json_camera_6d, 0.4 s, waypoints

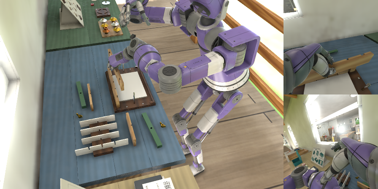R -18 -308 1039, 29 95 -15, -78 15 -61, 96, tips 15 -12 123, 21 106 124, 4 106 125, -13 107 122. L -149 -158 1337, -16 34 93, 95 -21 24, 11, tips 15 -31 124, 24 -57 126, 7 -57 126, -10 -38 63. Base. Camera 946, 0 -73 -69
{"right": {"position": [-0.018, -0.308, 1.039], "rotation": [0.551, -0.291, -0.782, -0.782, 0.148, -0.606], "gripper": 0.096, "thumb": [0.015, -0.012, 0.123], "index": [0.021, 0.106, 0.124], "middle": [0.004, 0.106, 0.125], "ring": [-0.013, 0.107, 0.122]}, "left": {"position": [-0.149, -0.158, 1.337], "rotation": [-0.278, -0.915, 0.293, 0.948, -0.212, 0.238], "gripper": 0.011, "thumb": [0.015, -0.031, 0.124], "index": [0.024, -0.057, 0.126], "middle": [0.007, -0.057, 0.126], "ring": [-0.010, -0.038, 0.063]}, "base": [0.000, 0.000, 0.000]}

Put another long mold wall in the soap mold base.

{"right": {"position": [-0.017, -0.309, 1.038], "rotation": [0.551, -0.291, -0.782, -0.782, 0.148, -0.606], "gripper": 0.096, "thumb": [0.015, -0.012, 0.123], "index": [0.021, 0.106, 0.124], "middle": [0.004, 0.106, 0.125], "ring": [-0.013, 0.107, 0.122]}, "left": {"position": [-0.011, -0.144, 1.361], "rotation": [-0.245, -0.914, 0.325, 0.962, -0.187, 0.199], "gripper": 0.000, "thumb": [0.017, -0.049, 0.119], "index": [0.022, -0.048, 0.123], "middle": [0.005, -0.047, 0.122], "ring": [-0.010, -0.038, 0.063]}, "base": [0.000, 0.000, 0.000]}
